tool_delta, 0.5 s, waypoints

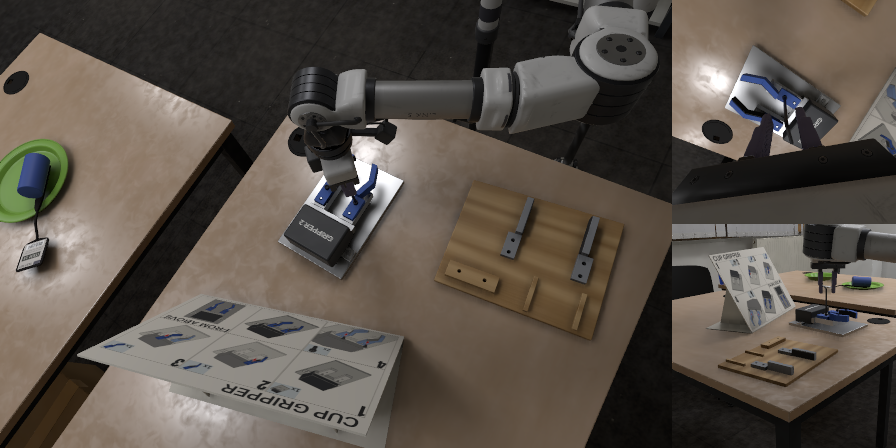R -124 679 369, 0 100 -1, 21 -1 -98, 32. Camera 821, -19 90 38, 98 21 0

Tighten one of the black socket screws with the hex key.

R499501474500501403500
